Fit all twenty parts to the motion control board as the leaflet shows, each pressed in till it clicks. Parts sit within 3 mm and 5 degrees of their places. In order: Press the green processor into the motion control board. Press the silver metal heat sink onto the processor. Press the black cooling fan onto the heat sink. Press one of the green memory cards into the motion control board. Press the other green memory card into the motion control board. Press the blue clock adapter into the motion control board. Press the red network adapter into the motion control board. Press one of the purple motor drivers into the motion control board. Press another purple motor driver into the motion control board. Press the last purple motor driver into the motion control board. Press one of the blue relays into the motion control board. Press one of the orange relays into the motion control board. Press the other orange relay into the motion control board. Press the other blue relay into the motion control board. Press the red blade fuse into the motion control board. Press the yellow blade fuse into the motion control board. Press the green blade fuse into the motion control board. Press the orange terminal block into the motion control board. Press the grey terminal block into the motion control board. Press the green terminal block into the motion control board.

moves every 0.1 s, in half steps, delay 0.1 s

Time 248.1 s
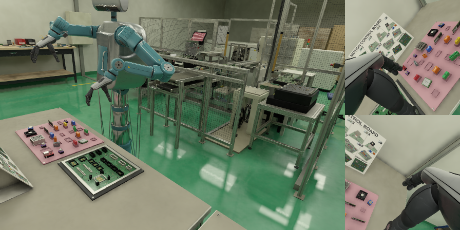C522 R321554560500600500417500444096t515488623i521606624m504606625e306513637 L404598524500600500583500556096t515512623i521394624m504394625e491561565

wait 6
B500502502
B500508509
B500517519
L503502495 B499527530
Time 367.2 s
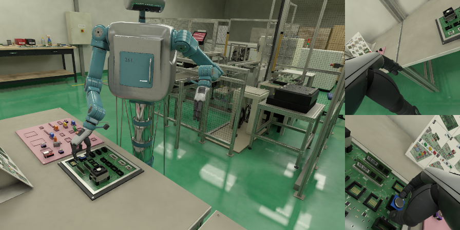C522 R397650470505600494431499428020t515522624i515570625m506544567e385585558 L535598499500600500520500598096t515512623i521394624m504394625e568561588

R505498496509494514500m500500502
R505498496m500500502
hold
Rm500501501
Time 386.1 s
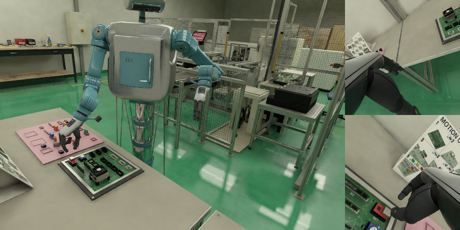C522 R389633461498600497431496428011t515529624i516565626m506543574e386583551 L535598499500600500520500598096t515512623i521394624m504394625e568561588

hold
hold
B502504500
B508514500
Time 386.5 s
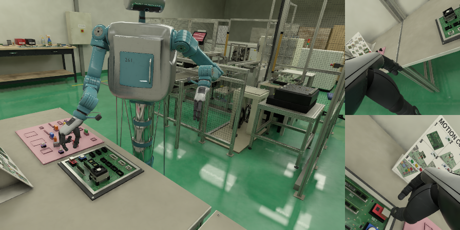C522 R389632461498600497431496428011t515529624i516565626m506543574e386583551 L535598499500600500520500598096t515512623i521394624m504394625e568561588

B517527499
B523537499
B524540500
B521535500
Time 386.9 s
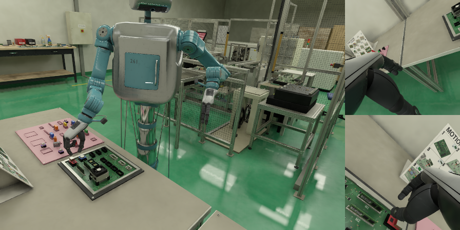C522 R400632450498600497431496428011t515529624i516565626m506543574e395583543 L546598488500600500520500598096t515512623i521394624m504394625e577561580

B515524499
B506510499
hold
hold
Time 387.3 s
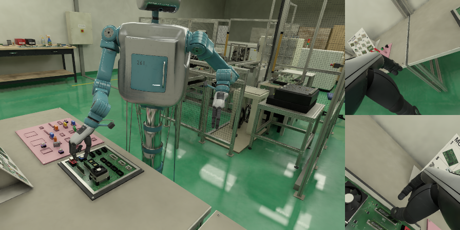C522 R408633443497600497431496428011t515529624i516565626m506543574e405583534 L554598481500600500521500598096t515512623i521394624m504394625e587561570

hold
hold
hold
hold
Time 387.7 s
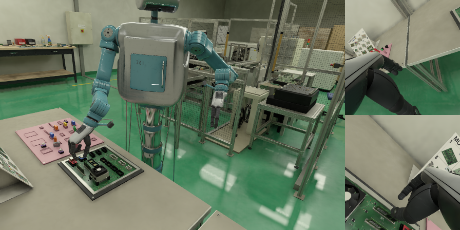C522 R407632444498600497431496428011t515529624i516565626m506543574e404583534 L553598481500600500521500598096t515512623i521394624m504394625e586561571

hold
R492500507500508500500t500499500
R484502516500516500500e490500503
R476504524500526500500e485500505
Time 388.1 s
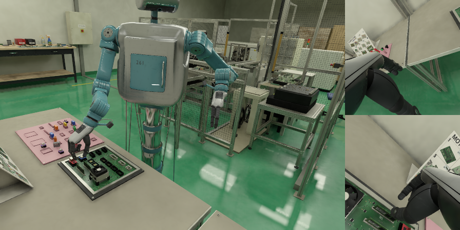C522 R406632445498600497428496431011t515529624i516565626m506543574e404583534 L553598482500600500521500598096t515512623i521394624m504394625e586561571

R467504529500532500500e490502507
R464506532500536500500
R462506533500538500500
R465506534500538500500
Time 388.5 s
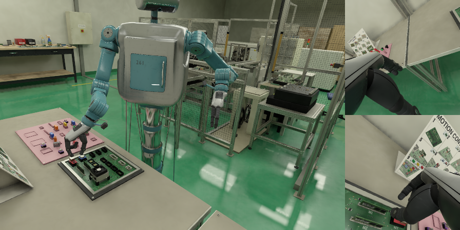C522 R399633451497600497414496450012t515528624i516565626m506543574e402583536 L553598482500600500521500598096t515512623i521394624m504394625e586561571

R465506534500538500500
R464504532500536500500
R462504533503536501500
R463506535503538501500
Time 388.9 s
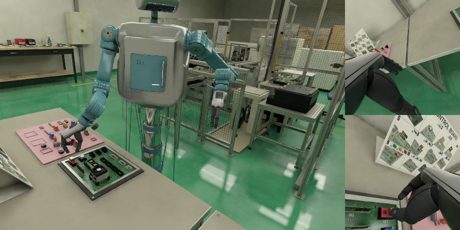C522 R391634459497600498403497475012t515528624i516565626m506543574e403584538 L553598482500600500521500598096t515512623i521394624m504394625e586561571

R465506534500538500500
R465506534500538500500
R462504533501538502500
R462504533503536501500
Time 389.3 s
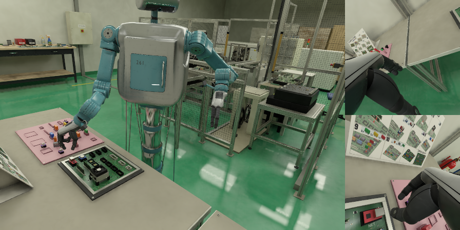C522 R383636466497600500400497503012t515528624i516565626m506543574e404585539 L553598482500600500521500598096t515512623i521394624m504394625e586561571

R462504533500536500500
R463506535500538500500e489498497
R463506535500538500500
R462506533500538500500
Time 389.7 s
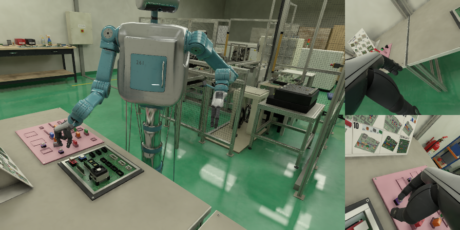C522 R375637474497600501405497531012t515528624i516565626m506543574e403585539 L553598482500600500521500598096t515512623i521394624m504394625e586561571

R464508532502536499500
R467514529502532499500
R472520525501528502500
R481528519501520502500
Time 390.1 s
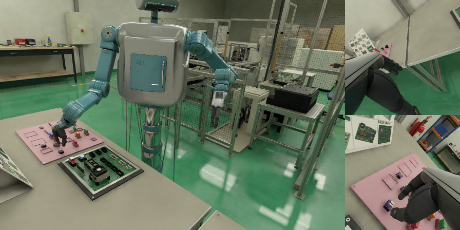C522 R369639479498600502414497552012t515528624i516565626m506543574e402584538 L553598482500600500521500598096t515512623i521394624m504394625e586561571

R488530510500512500500
R495520504
hold
hold
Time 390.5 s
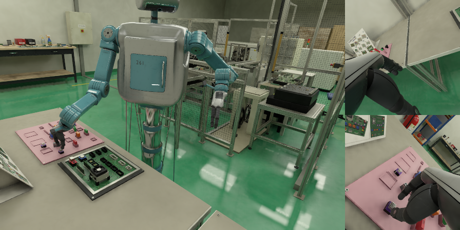C522 R366644482497600502420497560012t515528624i516565626m506543574e401583536 L553598482500600500521500598096t515512623i521394624m504394625e586561571

hold
R500512500500508500500
R500524500500514500500
R500524500500510500500
R500516500
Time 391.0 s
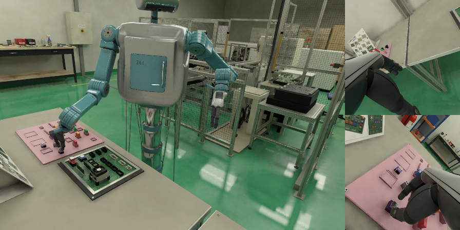C522 R366646482497600502423497563012t515528624i516565626m506543574e402582534 L553598482500600500521500598096t515512623i521394624m504394625e586561571

R501508502
hold
Rt500503500i500496500
Rt500505500i500493500
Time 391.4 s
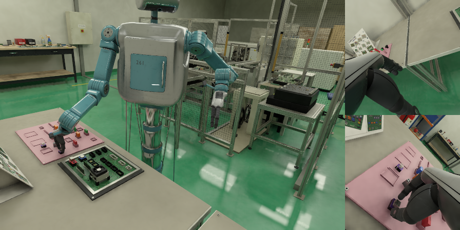C522 R366649482497600502425497566012t515528624i516565626m506543574e402582533 L553598482500600500521500598096t515512623i521394624m504394625e586561571

hold
Rt500504500i501493499
Rt500504500i501493500
Rt500504500i501495500
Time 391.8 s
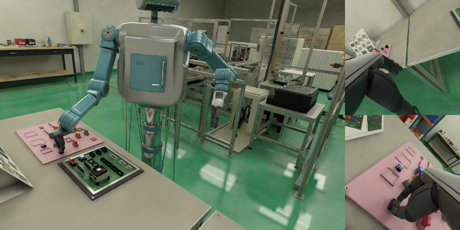C522 R366649482497600502424497565003t515533624i516558626m506543574e402582533 L553598482500600500521500598096t515512623i521394624m504394625e586561571

Rt500504499i500495498m500500499
Rt501510496i501490495m500500497
R502502499t501515495i502486494
Rm500500497
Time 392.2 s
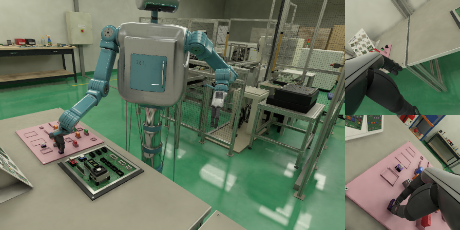C522 R366649482497600502424497565002t515533625i516556626m506543573e402582533 L553598482500600500521500598096t515512623i521394624m504394625e586561571

Ri502486495m500500497
Rm500500497
Rt502514495m500500497
hold
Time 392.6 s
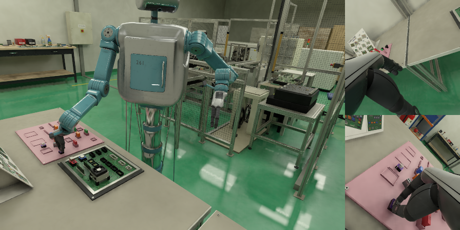C522 R366649482497600502424497565000t515534624i516556626m506544569e402582533 L553598482500600500521500598096t515512623i521394624m504394625e586561571

R500494500m500500497
R500484500
R502468499500496500500m500500497
R505456496500492500500
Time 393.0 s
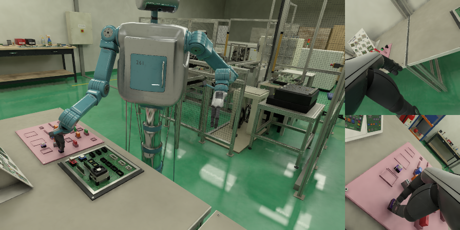C522 R366646482497600502424497565000t515534624i516556626m506544566e402582534 L553598482500600500521500598096t515512623i521394624m504394625e586561571

R512460492500480500500m500501497
R520472490501468502500
R524484488501462502500
R524492488502462499500
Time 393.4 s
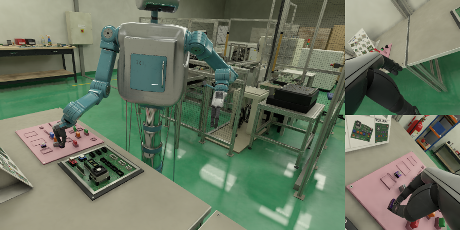C522 R369639481496600502414496551001t515534624i516556626m506545563e402584538 L553598482500600500521500598096t515512623i521394624m504394625e586561571

R526498488500462500500
R526500488500460500500
R526502488500460500500e488508527
R526500488499462498500
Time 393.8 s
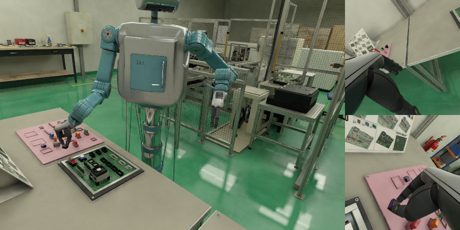C522 R375638478496600501403496524001t515534624i516556626m506545563e402587544 L553598482500600500521500598096t515512623i521394624m504394625e586561571

R526500488499462498500
R525500486500462500500
R526500488500460500500
R526500488500460500500
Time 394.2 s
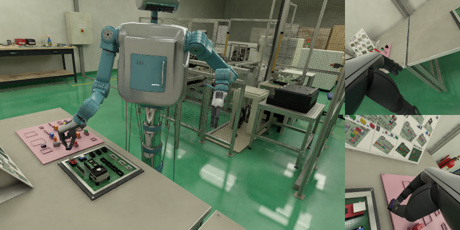C522 R380638475496600500400496495001t515534624i516556626m506545563e400588549 L553598482500600500521500598096t515512623i521394624m504394625e587561571

R524500488500462500500
R524500488499462498500
R526500488499460498500
R526502488500460500500
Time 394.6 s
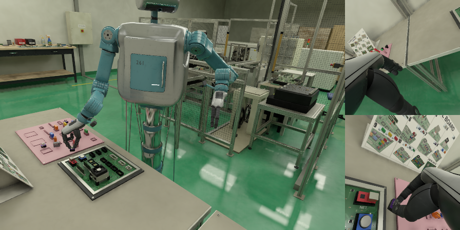C522 R385638473496600499406496467001t515534624i516556626m506545563e397588553 L553598482500600500521500598096t515512623i521394624m504394625e587561571

R525500486500462500500e473494513
R523500486499462498500
R523500486499460498500
R526500488499460498500
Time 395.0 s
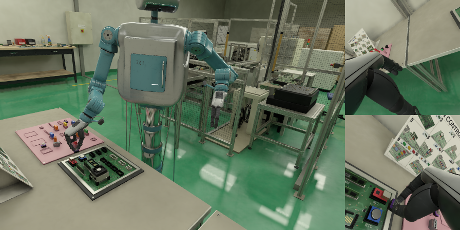C522 R391639470497600498419497441001t515534624i516556626m506545563e392587556 L553598482500600500521500598096t515512623i521394624m504394625e586561571

R526498488498462501500
R524500488500462500500
R526500488499460498500
R523500486499460498500
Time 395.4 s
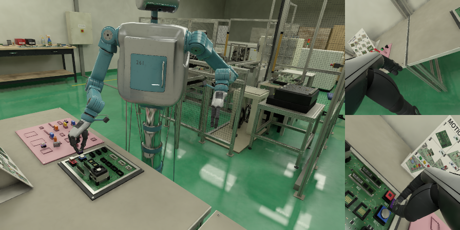C522 R396639467497600497437496422001t515534624i516556626m506545563e387586557 L553598482500600500521500598096t515512623i521394624m504394625e586561571

R526500488500462500500
R526500488500462500500
R526500488499460498500
R523500486499460498500
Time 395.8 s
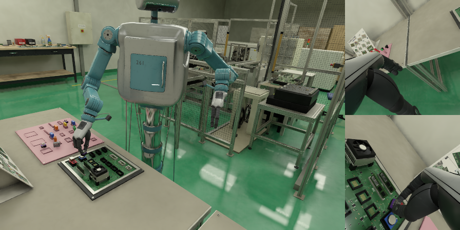C522 R402638464498600497466496406001t515534624i516556626m506545563e382584556 L553598482500600500521500598096t515512623i521394624m504394625e586561571

R523500486500462500500e471480482
R523498486500462500500
R524500488500462500500
R526500488501462497500
